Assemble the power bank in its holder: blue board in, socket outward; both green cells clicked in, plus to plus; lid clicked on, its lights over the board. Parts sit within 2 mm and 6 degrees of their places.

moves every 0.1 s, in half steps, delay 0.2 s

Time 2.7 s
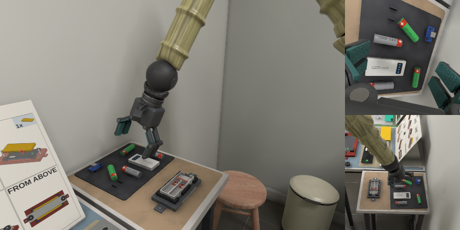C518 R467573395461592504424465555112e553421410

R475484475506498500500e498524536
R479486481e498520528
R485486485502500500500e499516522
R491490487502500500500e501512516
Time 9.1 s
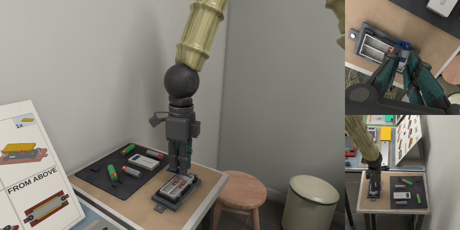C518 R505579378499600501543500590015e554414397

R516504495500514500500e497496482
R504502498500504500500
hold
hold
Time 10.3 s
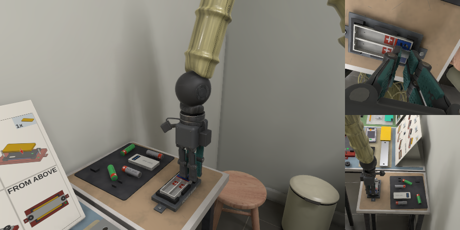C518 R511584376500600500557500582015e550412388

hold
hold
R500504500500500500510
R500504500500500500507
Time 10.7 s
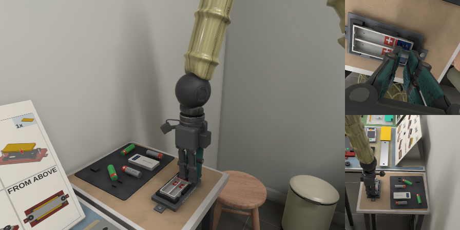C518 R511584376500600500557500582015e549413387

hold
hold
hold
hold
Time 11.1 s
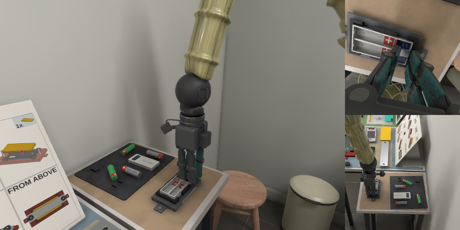C518 R511584376500600500557500582022e549413388

R500490500
R498480502500500500540
R487478511502498504540
R471484524504496508540
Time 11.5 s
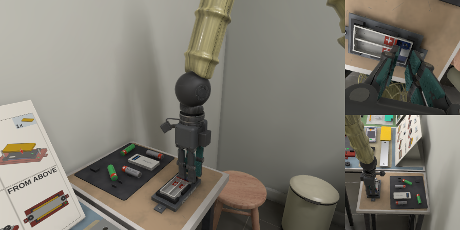C518 R511582377500600500557500582025e552412389

R452490539505496510533
R439492551507496510500
R433494558507494512500
R429494562507494512500
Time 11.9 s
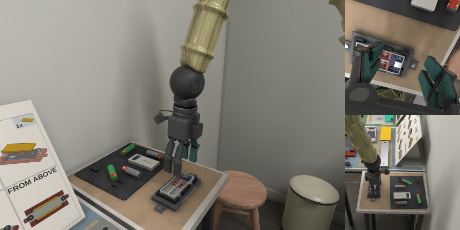C518 R501580385493600504554501584076e553412390

R426496564507496512500e482514507
R424498564507496514500e476514501
R425500562509494515500
R426500564509494513500
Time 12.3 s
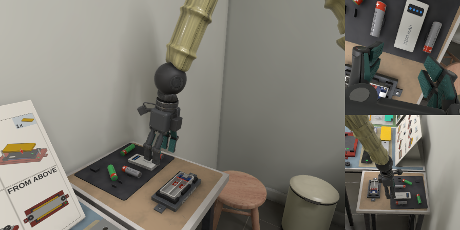C518 R487579398485599507552502586076e551414393

R426502564507494512500
R427504562507496514500
R431504560509496515500
R437504553509494513500
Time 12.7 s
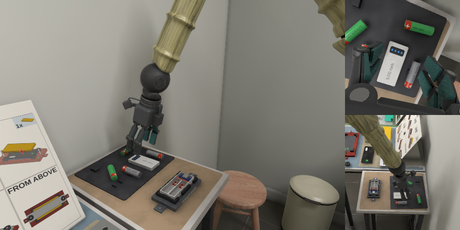C518 R471579412475596512548502588076e546419398

R448504541507494510500
R462506532505496510500
R481504517
R494500502504500502500
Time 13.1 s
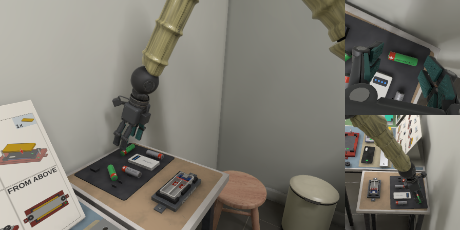C518 R457581424466593516544501590076e538425398

hold
hold
R500510500
R502520500
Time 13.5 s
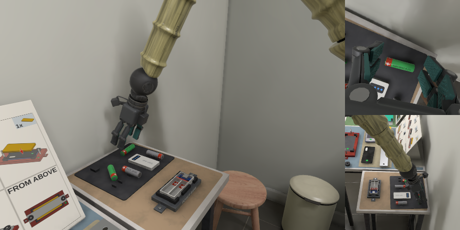C518 R457581424465592517544500590076e536425395

R500522498
R500518498
R500514498
R500510500
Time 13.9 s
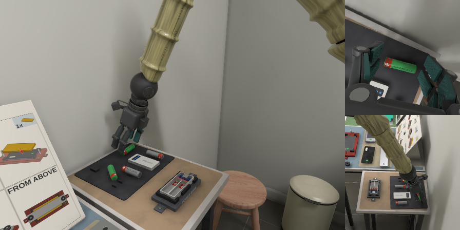C518 R457585424465592517544500590076e533427393

hold
hold
R500498498500500502480
hold
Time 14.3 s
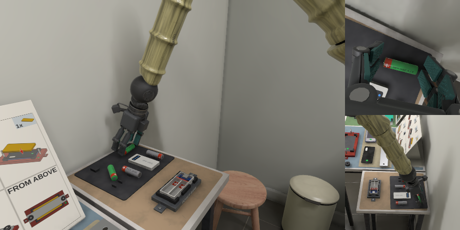C518 R457587424465592517544500590076e530428392

hold
hold
hold
hold
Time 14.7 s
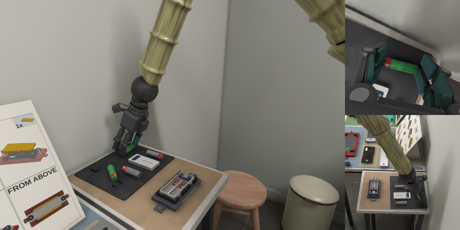C518 R457587424464592517544500590064e530428391

R500488500500500500490
R502476498500498498500
R511470487502490494500
R521470473503480490500
R532472458505472486500e550476533
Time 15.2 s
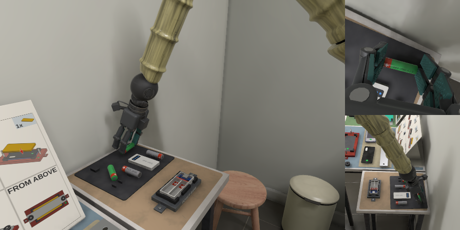C518 R457584424465592517543500590064e533426393

R543480446505468484500e545478524
R547484438505468484500e541482522
R550488435505466484500e537486522
R554494431503464484500e533490524
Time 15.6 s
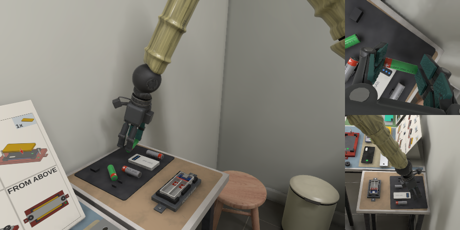C518 R465578414471595514522492597064e545420399

R554498431501464484500
R552500431501466484500
R552502431501466484500
R554502431501464484500
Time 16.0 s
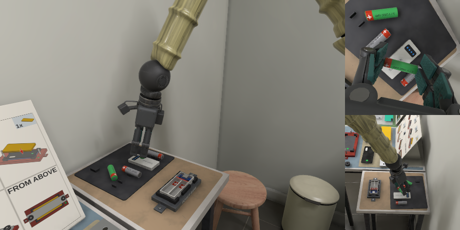C518 R475577400478597510497489599064e550418402

R554502433499464486500e513502519
R552504431499464486500e507504516
R552506431499464486500e503510520
R549508437497464486500e499514524
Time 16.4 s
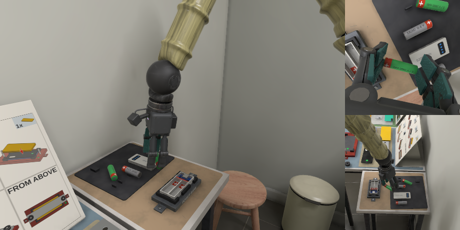C518 R488577384487599506466490594064e554418405

R545508442495464488500e496518530
R535508452495464488500
R526508465495462488500
R513506483496454492500
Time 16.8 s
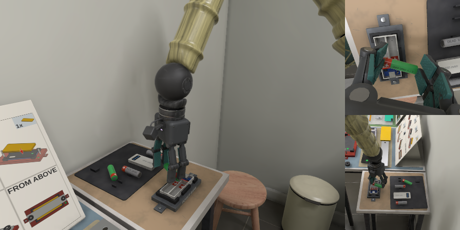C518 R497578372495600503444495583064e553420408

R504502494498444498500
R502502498500430500500e505532548
R500500500500418500500
R498500500500414500500e507538552
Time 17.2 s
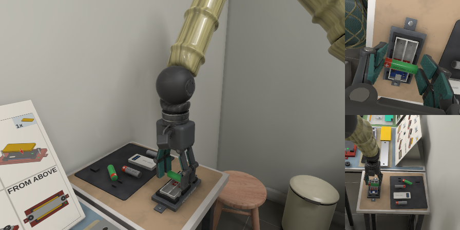C518 R501579367500600500414500551064e553429422

R500500500500414500500
R500500498500414500500
R500500500500414500500e504534538
R500500500500414500500
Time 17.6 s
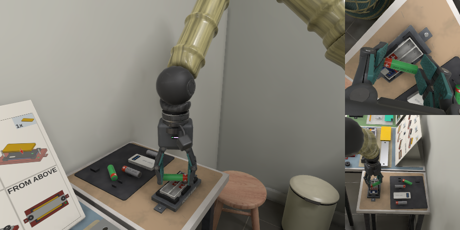C518 R501579367500600500401500488064e555437433

R500500498500416500500
R500500500500428500500
R500498500500444500500
R502500500500470500500
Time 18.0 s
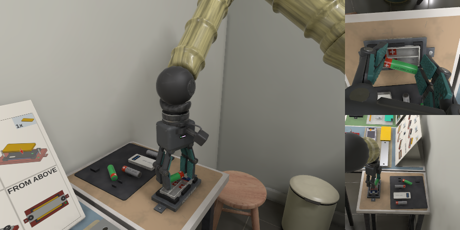C518 R501579367500600500423500436064e555443439

R500500498
hold
hold
R500506498500498500500
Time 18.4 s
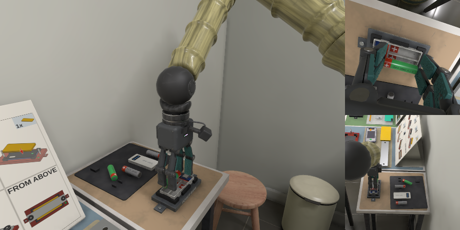C518 R501579367500600500442500418064e556446442

R500512498
R498514500
R498512500
R500512498
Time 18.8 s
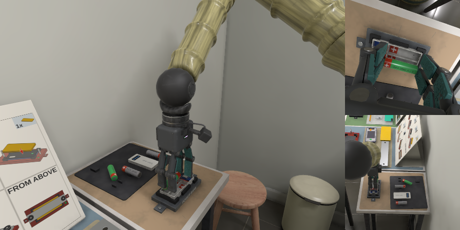C518 R501581367500600500443500418064e555446442

R502514498
R500516500
R500518500
R500518500500500500500
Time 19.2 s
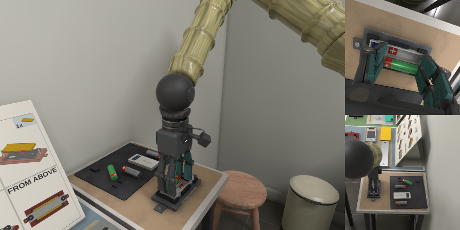C518 R500584367500600500443500418064e553447441

R500520500
R500520500
hold
R500512500
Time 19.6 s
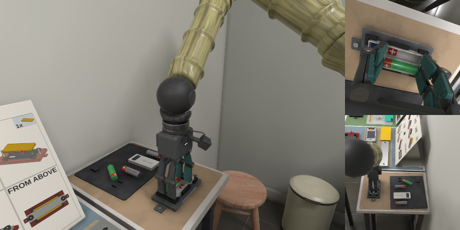C518 R500585367499600501443500418064e551448440

R502504500
R502498500
R500494500
R500492498
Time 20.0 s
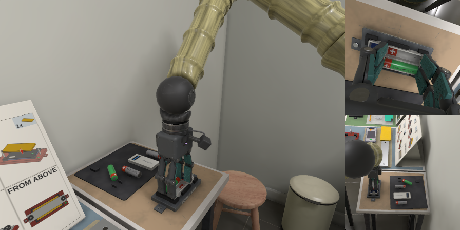C518 R500585367500600500443500418064e552448441

hold
hold
hold
R500502500
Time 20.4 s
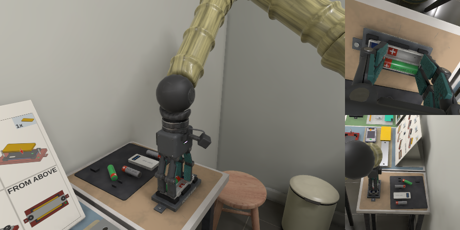C518 R500584367500600500443500418064e553448441

R500504500500500500510
R500504500500500500509
hold
hold
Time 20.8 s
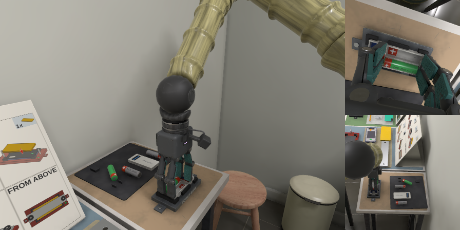C518 R500585367500600500443500418074e552448441

hold
hold
R500488498e506488494
R500476498500502500503
R500472498500512500500
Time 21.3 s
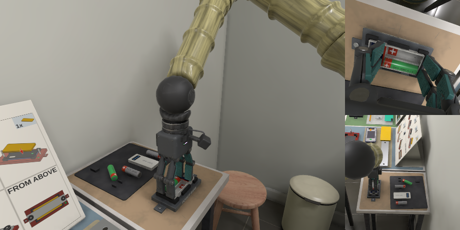C518 R500584367500600500443500418073e553447441

R500478500500524500500
R500488502500540500500
R500498500500554500500
R500500498500566500500
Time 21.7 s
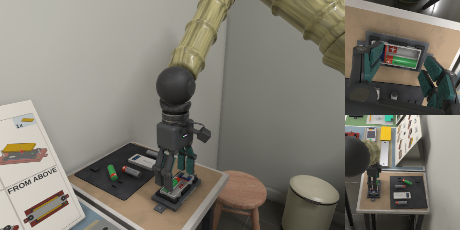C518 R500579367500600500433499426076e556444440

R500500498500574500500
R500500500500580500500e494466462
R500500498500578500500
R500498498500570500500
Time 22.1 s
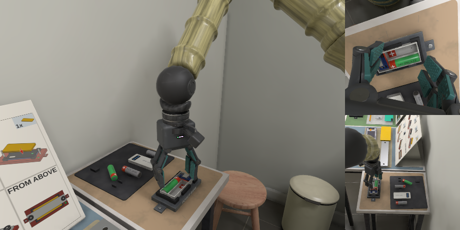C518 R501579367500600500402500478076e555437433

R498498500500562500500
R484500507496550504500
R467500512493538510500
R451498519491534514500e504494496
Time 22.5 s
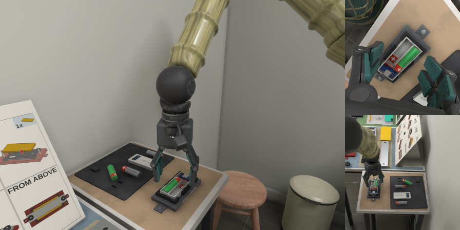C518 R500579367499600500402499522076e554433428

R437498525491534514500e502498498
R426498528491534514500e498508506
R422500532489534511500e493514512
R420500534487534511500
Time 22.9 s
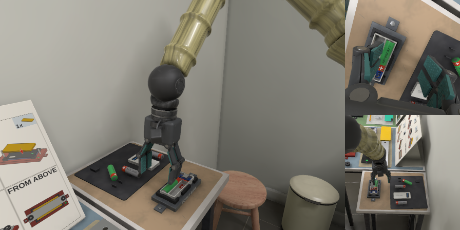C518 R488579372489599495412493547076e555432427

R422500532487534511500
R420500530487534511500
R420502532485534511500
R426504530483534511500e484518507
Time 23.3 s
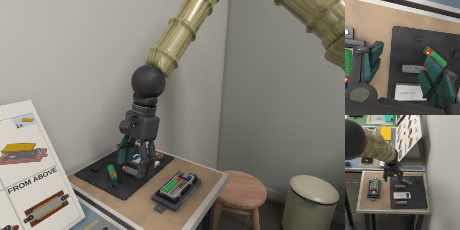C518 R470579379479597489429492570076e553436431

R432504528483532511500e484514501
R447504519485528509500e486512499
R461504514490524507500e490510499
R480500507494514504500e494502498
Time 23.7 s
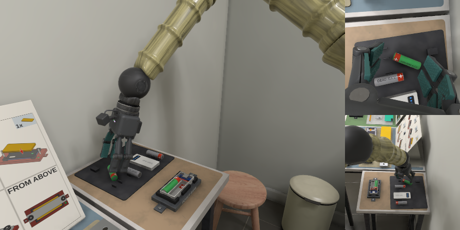C518 R454580386469594484449498586076e549441433

hold
hold
hold
R500500500
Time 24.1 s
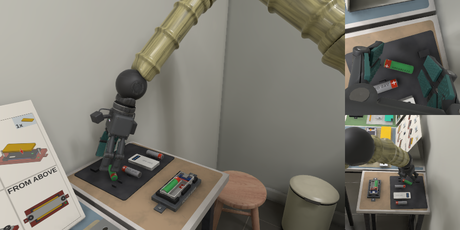C518 R451580387466592483457500590076e548443433

hold
R500506500
R500514498
R500520498
R500520498
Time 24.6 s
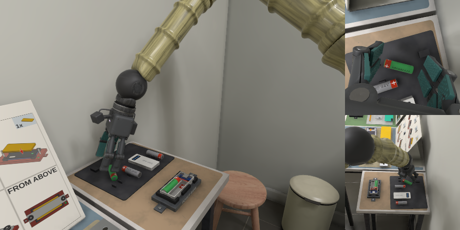C518 R451581387466592483457500590076e547443433

R500516500
R500512500
R500508500500498502500
hold
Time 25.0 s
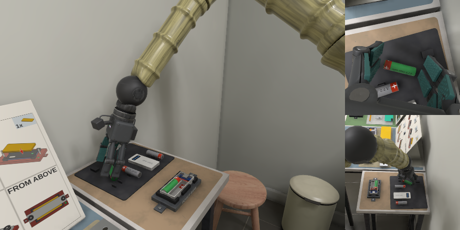C518 R451585387466592483457500590076e544444432

R502500498500500500500
R500498498500500500481
hold
hold
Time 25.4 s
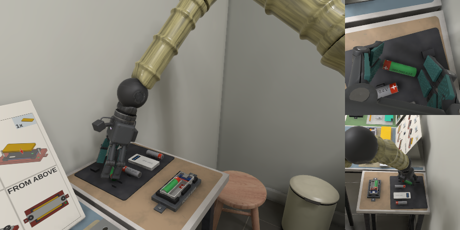C518 R451586387465592483456500590076e544444432

hold
hold
hold
R502488500500500500490
R504476498
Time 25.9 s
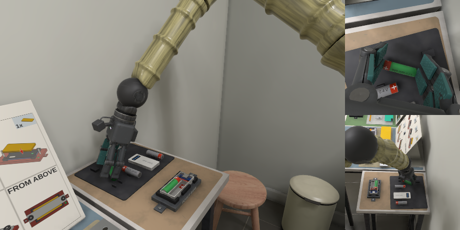C518 R451586387465592483456500590064e544444432

R514470493506490498500
R531472486512480495500
R547476479514474493500
R560480473514468493500e524476495
